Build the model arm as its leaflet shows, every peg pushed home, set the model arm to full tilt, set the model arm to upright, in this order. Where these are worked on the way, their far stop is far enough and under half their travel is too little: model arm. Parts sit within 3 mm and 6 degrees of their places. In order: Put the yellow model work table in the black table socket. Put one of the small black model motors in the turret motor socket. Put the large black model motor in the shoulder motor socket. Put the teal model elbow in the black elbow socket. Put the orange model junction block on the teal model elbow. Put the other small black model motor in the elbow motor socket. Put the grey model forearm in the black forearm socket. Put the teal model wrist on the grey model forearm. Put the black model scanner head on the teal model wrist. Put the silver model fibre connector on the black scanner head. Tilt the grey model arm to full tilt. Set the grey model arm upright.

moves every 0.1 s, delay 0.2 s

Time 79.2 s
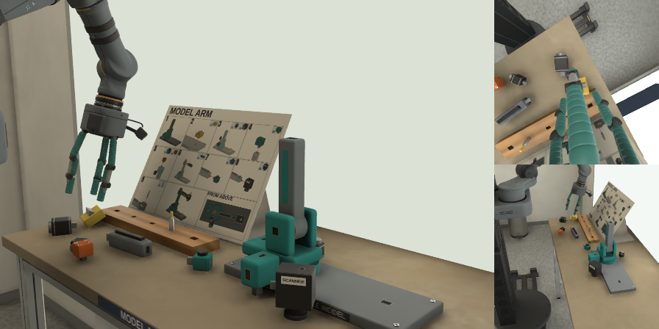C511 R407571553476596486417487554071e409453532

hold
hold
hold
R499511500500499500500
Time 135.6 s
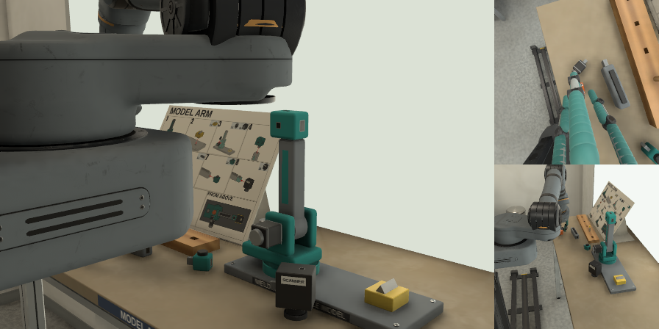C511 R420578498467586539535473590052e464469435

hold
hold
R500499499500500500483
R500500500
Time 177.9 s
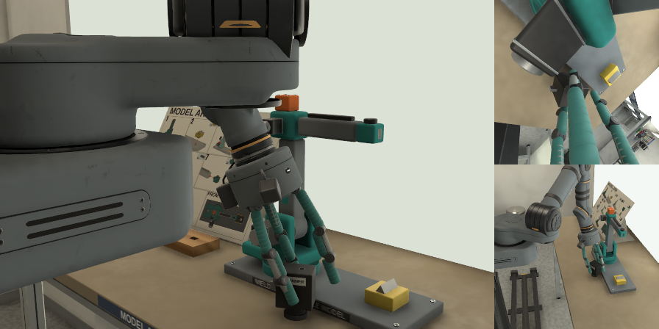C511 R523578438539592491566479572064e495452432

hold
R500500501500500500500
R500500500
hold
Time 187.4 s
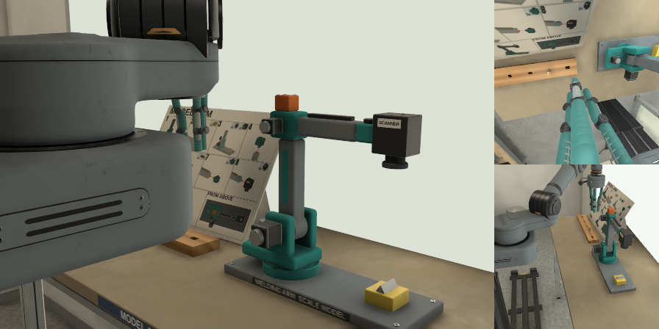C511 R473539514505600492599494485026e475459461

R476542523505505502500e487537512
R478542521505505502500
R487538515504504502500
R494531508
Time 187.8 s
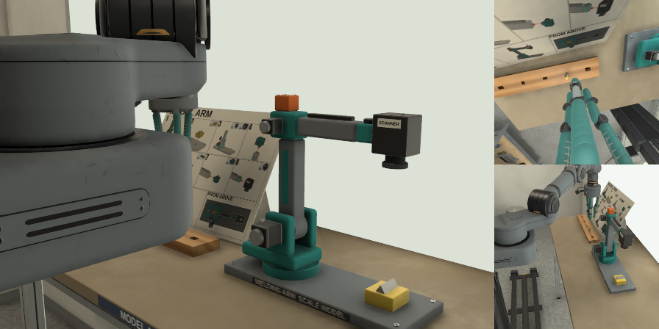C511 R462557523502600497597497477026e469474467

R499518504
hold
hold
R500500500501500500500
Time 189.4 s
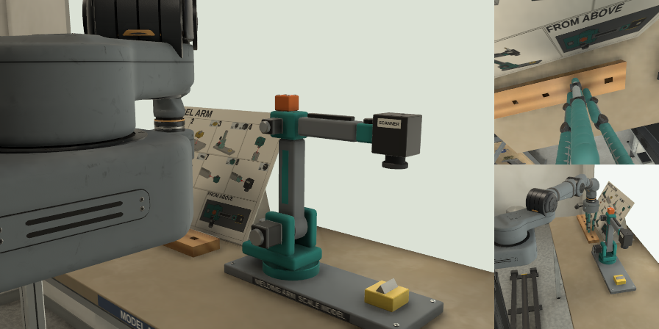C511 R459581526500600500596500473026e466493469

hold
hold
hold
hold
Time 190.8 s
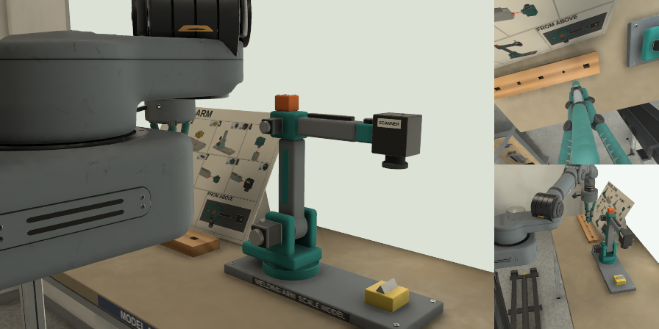C511 R462557515500600502596500471012e474470457

R516462463498503500500
R518463464498503500500
R520464464498504500500
R523466464498505500500
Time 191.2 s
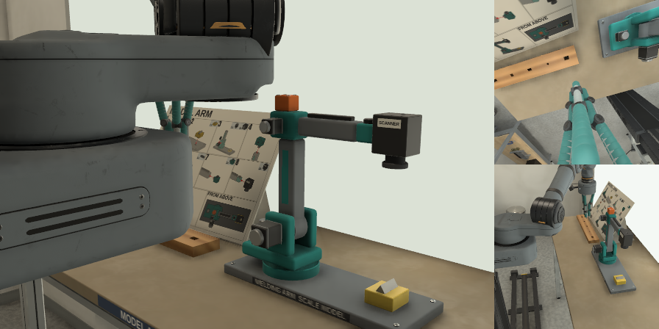C511 R467540499501600502594500467012e480454442

R526467464498505500500e518477466
R528469464499505500500
R531471465499505500500
R534473466498505500500
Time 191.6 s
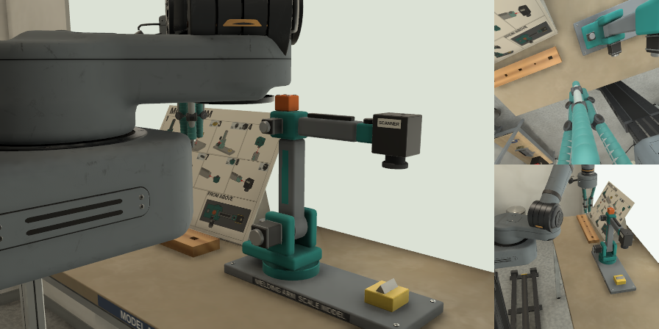C511 R477525484501600501592500461012e488441426

R536475467498505500500
R539478468499506500500
R541480469499506500500
R543483470498507500500
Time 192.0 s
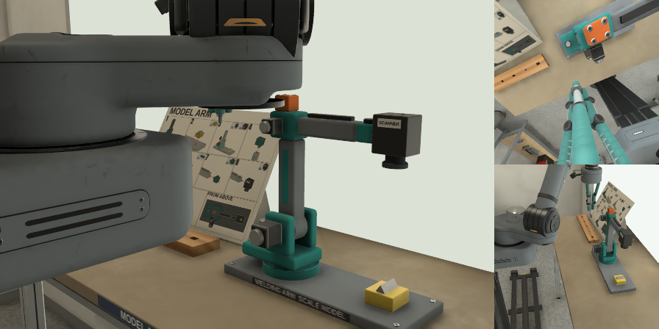C511 R491513469500600501589500454012e496431411

R544485472499507500500
R546488473499507500500
R548489473499507500500
R549491475499507499500
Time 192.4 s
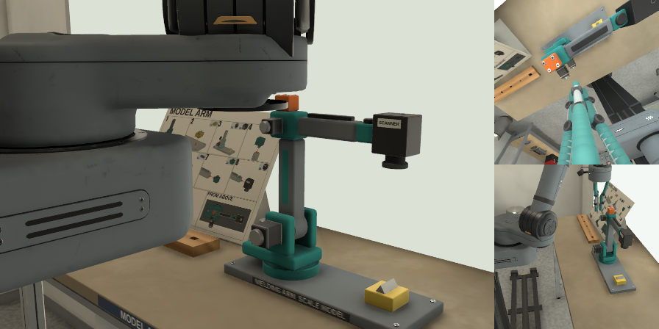C511 R509506456500600501584501446012e503426398

R549494477499506499500
R550496478500506499500
R550498479500507500500
R549500480500507499500e521508494
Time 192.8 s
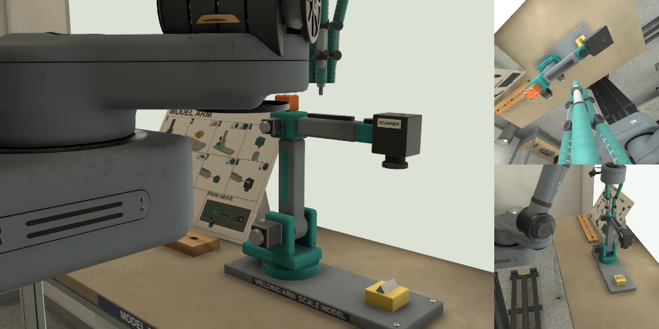C511 R530502445500600500578500438012e511424390

R544503483500506499500
R530510488500504499500
R514516495
R504513499
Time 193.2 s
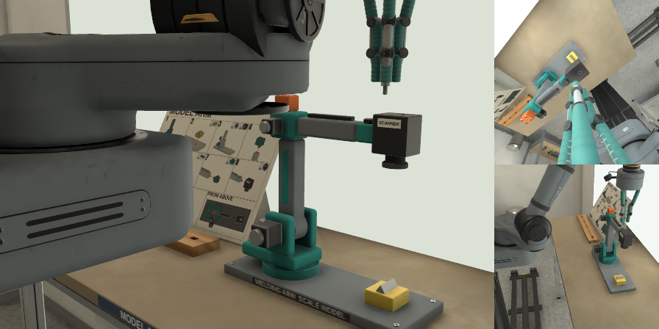C511 R551502437500600500572500430012e520427387

hold
hold
hold
R500504500
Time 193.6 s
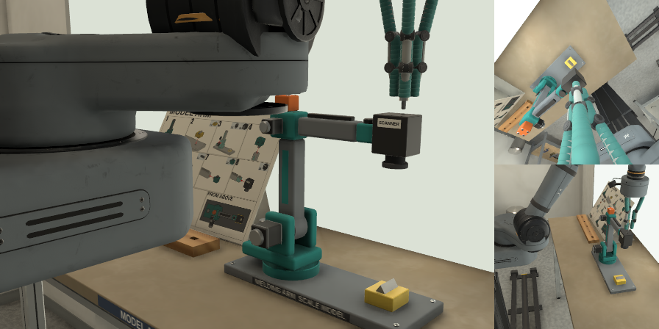C511 R554506436500600500571500429012e522428387

R500507500
R500507500
R500505499
hold
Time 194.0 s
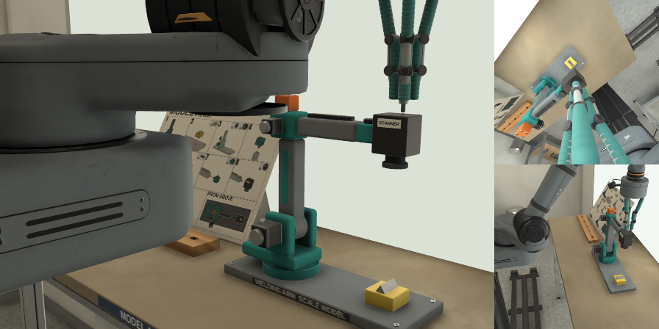C511 R554508436500600500571500429012e522428387

hold
hold
R500503500
R500507500
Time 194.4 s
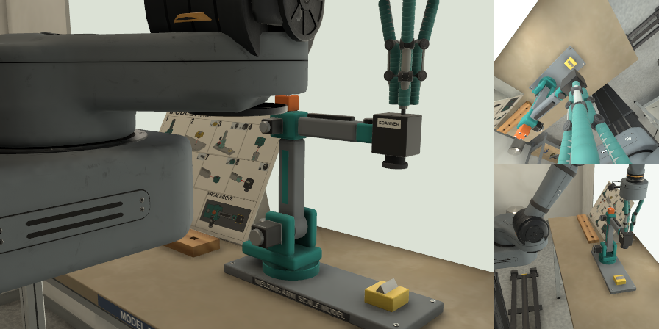C511 R554509435501600500571500429012e522429387

R500507500
R500505500
R499503500
hold
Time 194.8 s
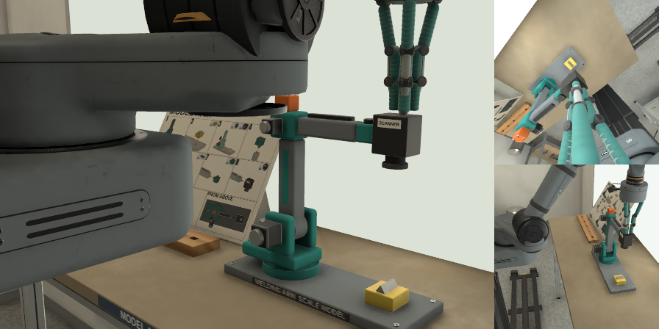C511 R555511435500600500571500429012e522429387

R499500501
R499498501
hold
hold
hold
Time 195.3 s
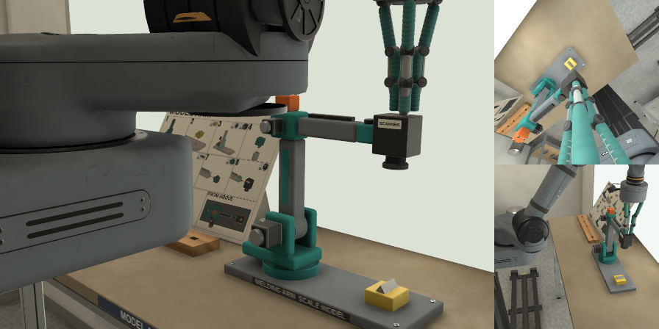C511 R555511435501600500571500429012e522429387

R499499500500500499515
R500500500501500499510
hold
hold
hold
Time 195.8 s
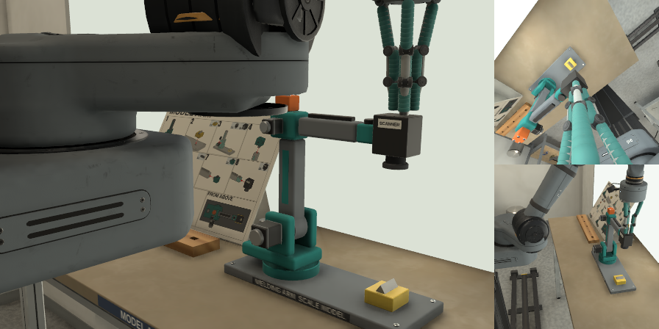C511 R554511436502600500571499429017e522429387

hold
hold
hold
hold
R500485500
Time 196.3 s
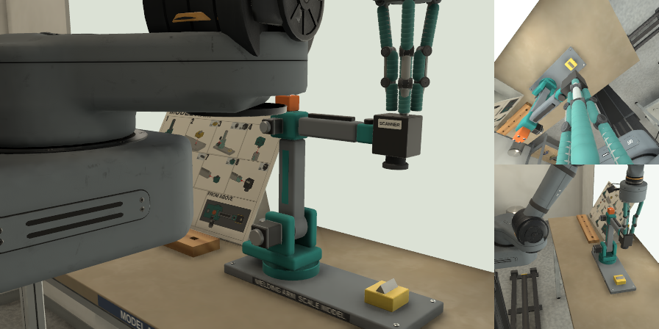C511 R555511435502600501571499429022e522429386

R498471502499500500530
R490470511498500499500
R481478521497500498500
R472489532496500497500
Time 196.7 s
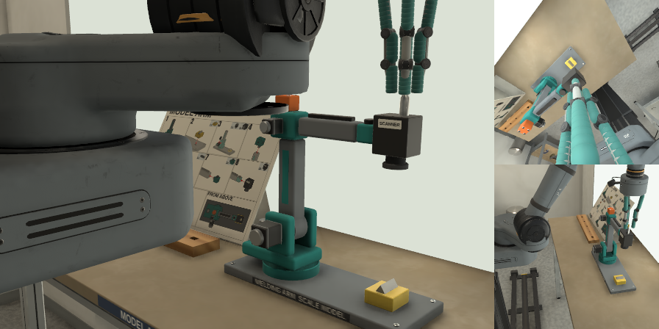C511 R554503436502600500570499429026e521427386

R466496538495500496500
R464499541495500495500
R464499540495500495500
R464498539495500495500
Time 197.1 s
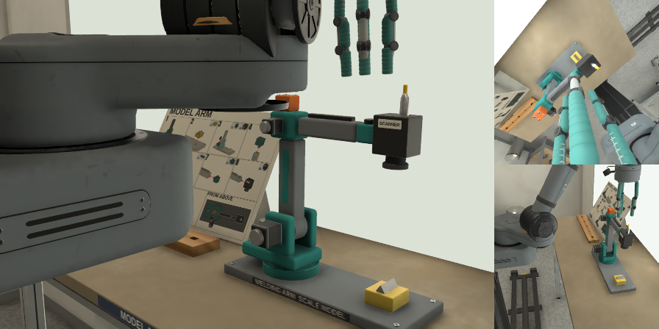C511 R541499450507600495570492429052e516427397

R464498539495500495500e479514546
R463498539495500495500
R463498539495500495500
R464501539495500495500
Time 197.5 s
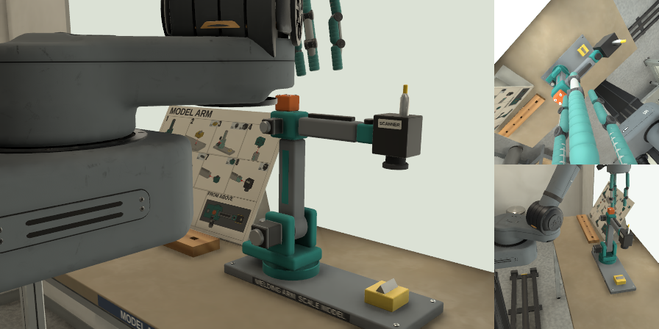C511 R526498467514598487569481430052e507431416

R465507537494500494500
R469518532491500492500
R473530526489500490500
R483542516489500488500
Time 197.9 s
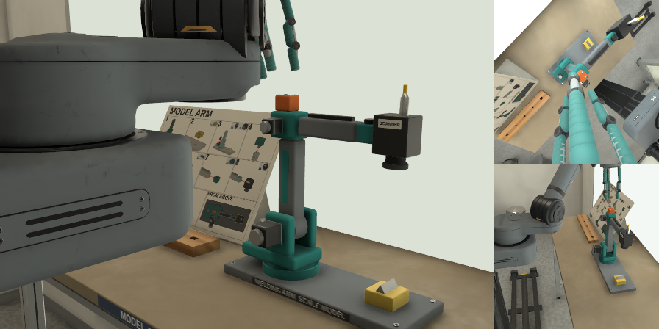C511 R510499483521595479566470431052e494438438

R493550505489499488500
R503552494490499490500
R508550489491500491500e496537512
R511540488494500494500
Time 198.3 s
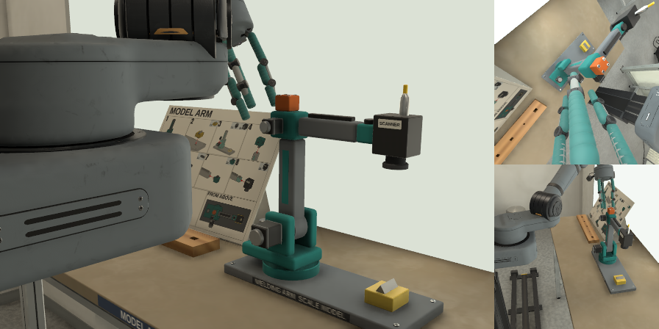C511 R504518488536585463559448439052e481452456

R510529489
R507515492
hold
hold
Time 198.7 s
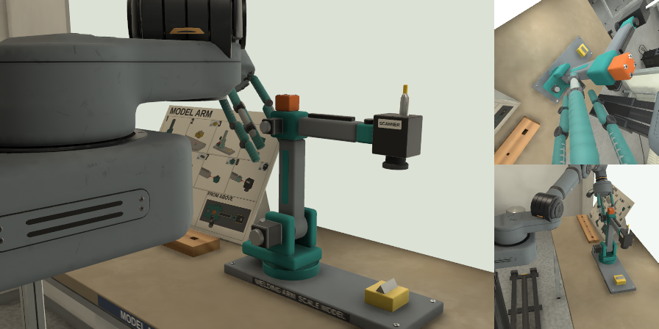C511 R508534483543579456555439443052e481464458

hold
hold
hold
hold
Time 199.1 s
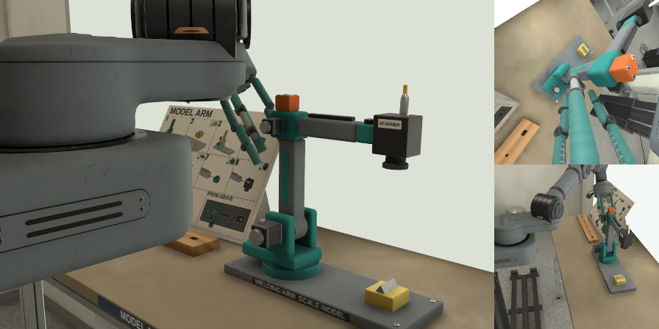C511 R508534483542580457555440443052e482464457

R501500500
hold
hold
hold
R503508495
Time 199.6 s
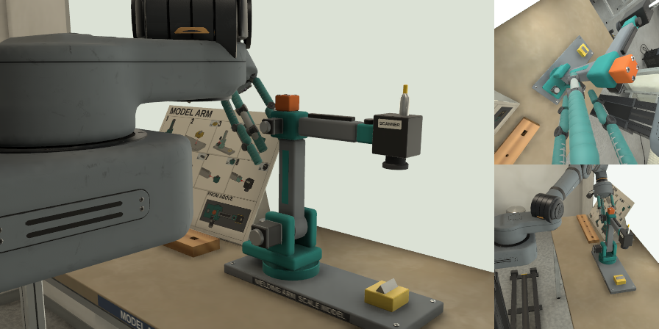C511 R508534483542580457555440442052e482464457

R507516491
R511520488
R512521488500499500500
R510520489
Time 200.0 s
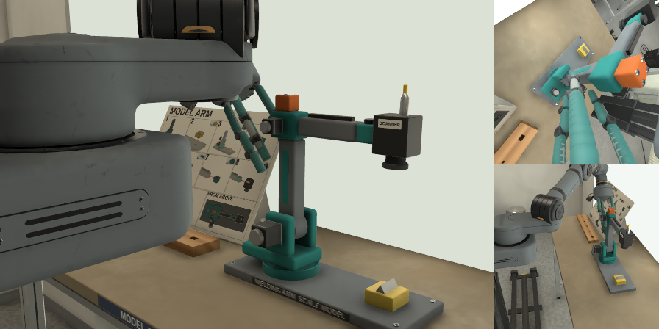C511 R510538481542580457555439443052e483465456

R507516491
R504510494
hold
hold
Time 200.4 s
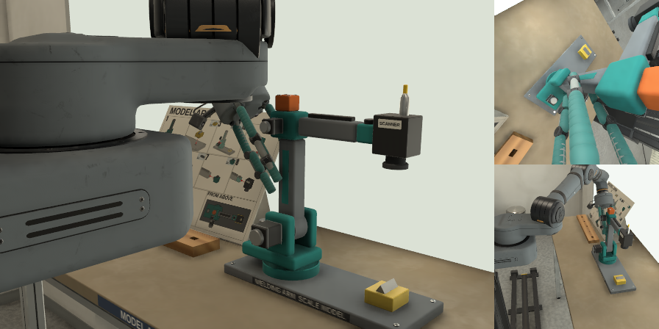C511 R514546476543579457556439443052e487469453

R500499501500500500478
hold
hold
hold
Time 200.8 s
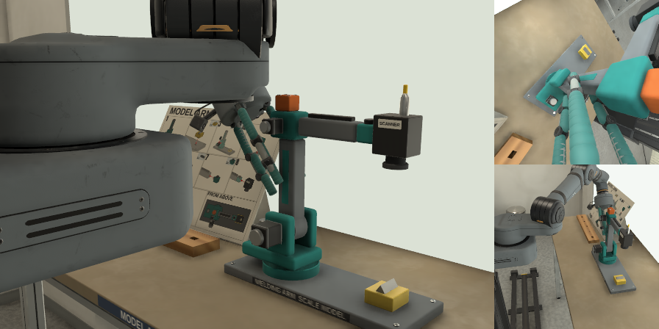C511 R515546476543579457556439443049e488469452

hold
hold
hold
hold
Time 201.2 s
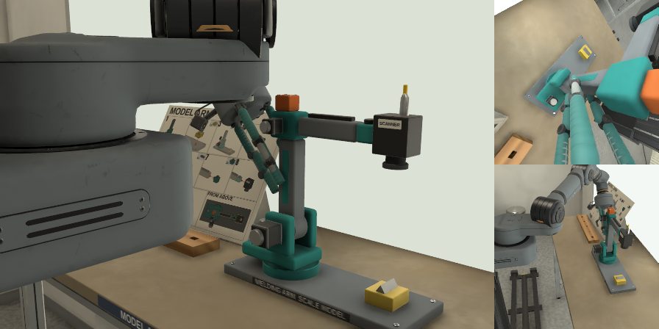C511 R515546476543579457556439443039e488469452

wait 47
R502500497504500504500
R505499494508500508500
R509499490511501511500e525487467
R512499487512501512500e527486461
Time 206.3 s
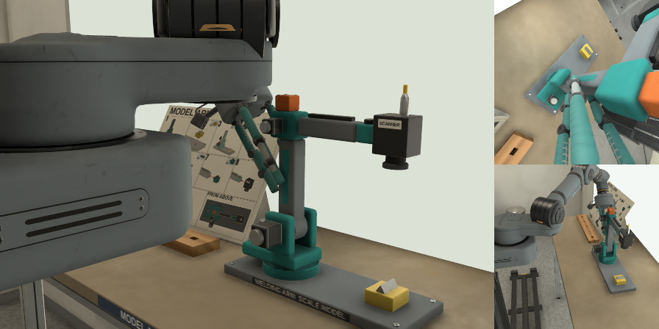C511 R515546476540583461558444442039e489468451

R512500487512501513500e528487458
R512502487511501512500
R511503487511501512500
R511504487511501512500
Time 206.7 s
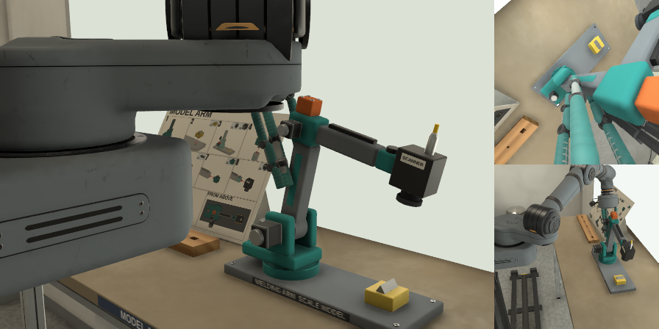C511 R519545472524595478567468433038e499462434

R511505488511501512500
R510505489510501512500
R508505491509501510500
R507505493506501508500
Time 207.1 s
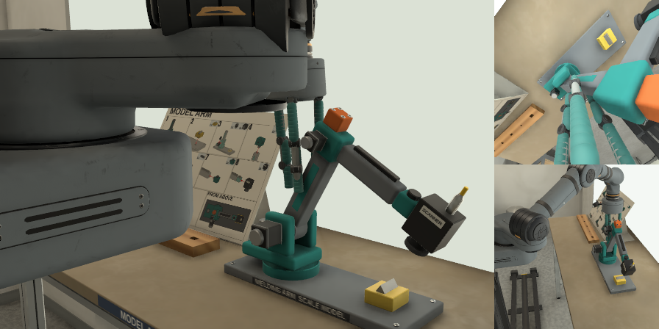C511 R523546468505600497571494430039e509457416

R504503495503500504500
R502502498500500501500
hold
hold
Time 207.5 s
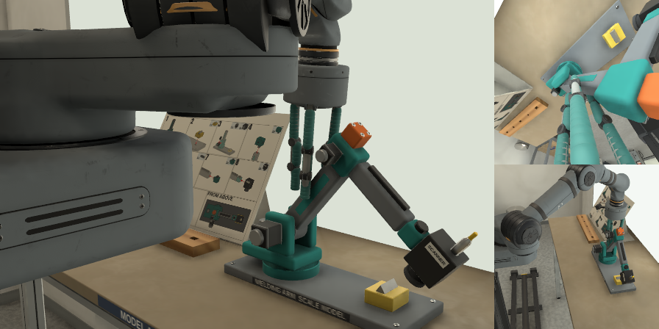C511 R525547466495600506571508430039e514456407

hold
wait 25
R498499501496500497500
R495498504492500493500
R492497507489500490500
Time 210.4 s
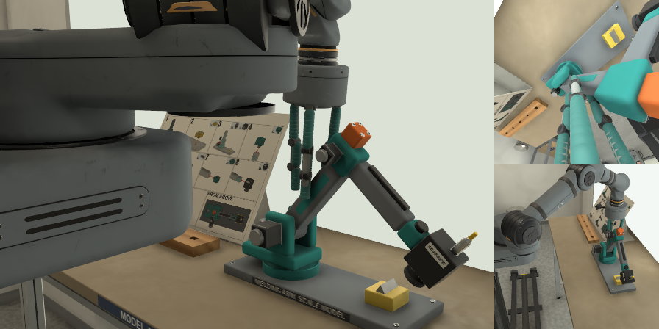C511 R525547466496600505571507430039e514456407

R489494510488500489500
R486493513489500488500
R484493515489499488500
R484494515489499488500
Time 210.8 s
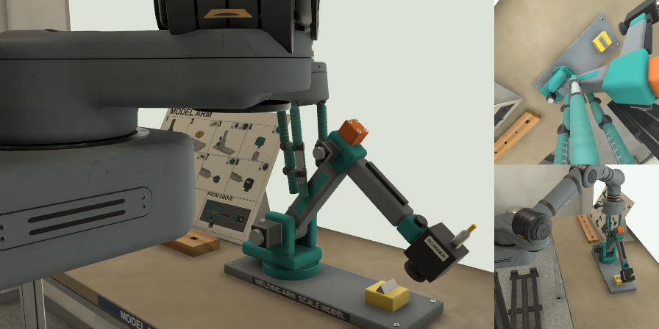C511 R524547467512598487569482430039e509458419

R484496515490499489500
R484498515490499489500
R484499515490499489500
R484501516490499488500
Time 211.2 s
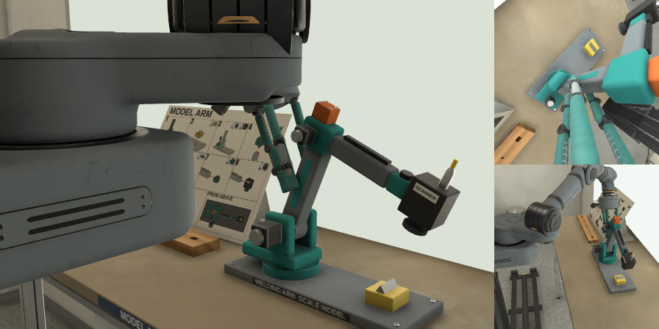C511 R520546471530590469563457435039e499462436

R484502515490499489500
R486503514492498491500
R488503512494498493500
hold
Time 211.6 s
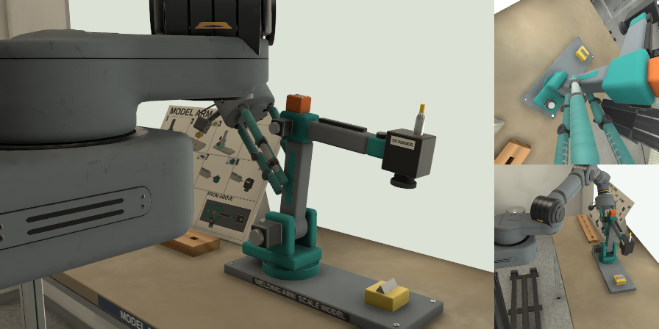C511 R516546475545576453553435445039e488470453

R494502505
R494501505502499501500
hold
hold
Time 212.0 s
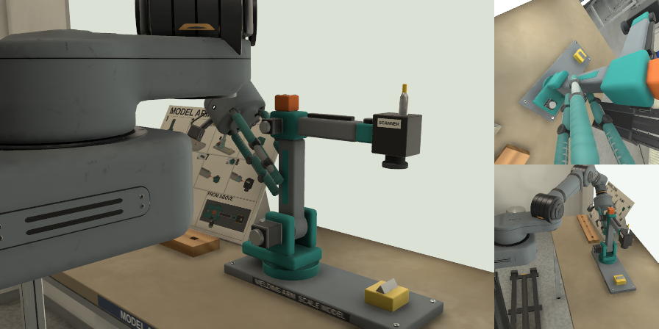C511 R515547477549572450550430448039e483474459

hold
hold
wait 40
R496501504503499503515
R497500502505499505512
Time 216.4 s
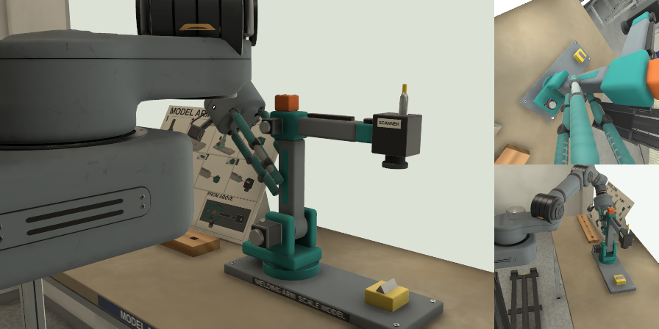C511 R515547477549572450550430448039e483474459

R500499500506500505500e511493483
R504498497506500505500
hold
R499497500
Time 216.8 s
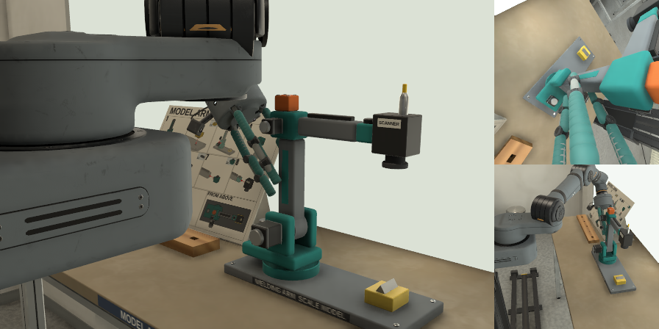C511 R514547477545577455554437445051e485471455

R492490507
R488479513
R484471516
R481469517500500500523
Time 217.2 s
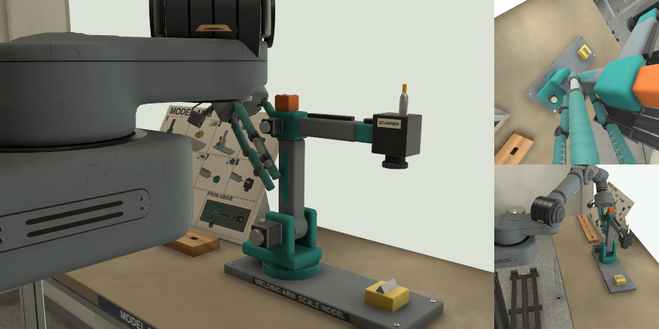C511 R513543478543579457556439443051e487469453

R474471518
R467474517
R461476516
R459478515
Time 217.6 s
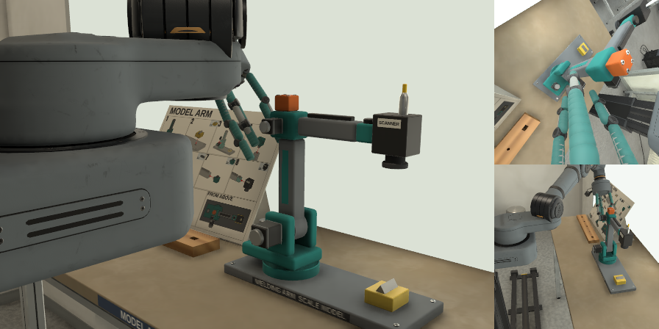C511 R503530485543580457556440443062e479463458

R464483513
R472487510
R485493506
hold
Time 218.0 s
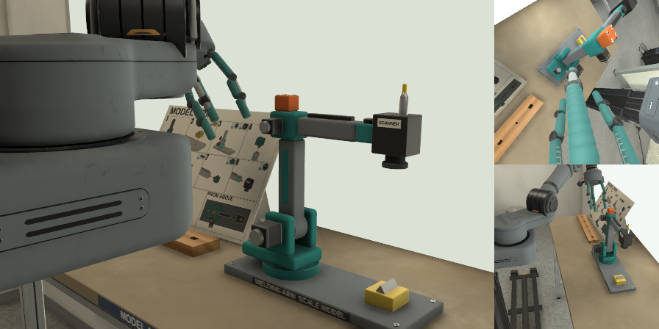C511 R487522491542580457556440443074e465461464

hold
hold
hold
R499500500
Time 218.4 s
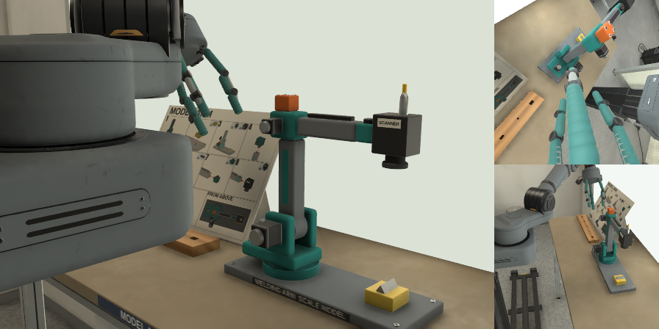C511 R485521492543580457556440443074e461461465

R499500500
R499500501
hold
R499500500
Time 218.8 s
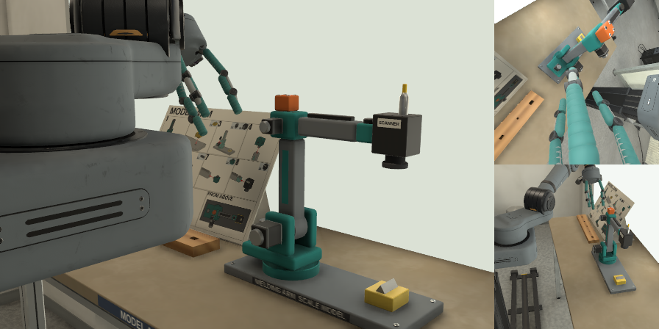C511 R484521492543580457556439443074e461461465

hold
hold
hold
hold
